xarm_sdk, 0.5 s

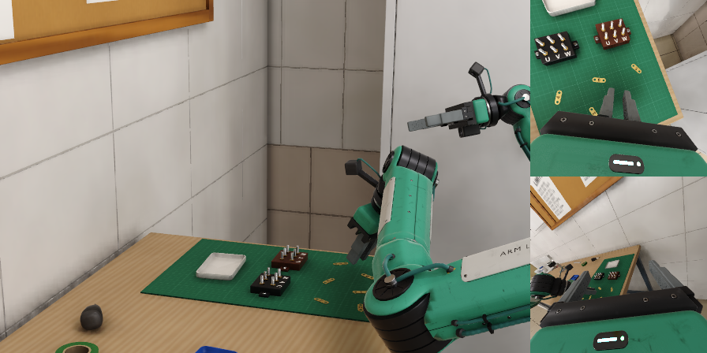R 405 -542 241, 93 33 -16, 28 -92 -28, 110. L 513 -263 50, 41 -33 -85, -59 -81 3, 17. Camera 441 1175 576, 16 -95 -26, -99 -17 0
right.set_servo_cartesian([404.6, -542.4, 241.2, -119.8, -71.3, -42.1])
right.set_gripper_position(850)
left.set_servo_cartesian([512.5, -262.6, 49.7, 177.9, -31.5, -35.2])
left.set_gripper_position(131)

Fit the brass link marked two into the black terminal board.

right.set_servo_cartesian([404.6, -542.3, 241.0, -119.8, -71.4, -42.1])
left.set_servo_cartesian([484.3, -267.0, 44.1, 177.7, -32.0, -39.2])
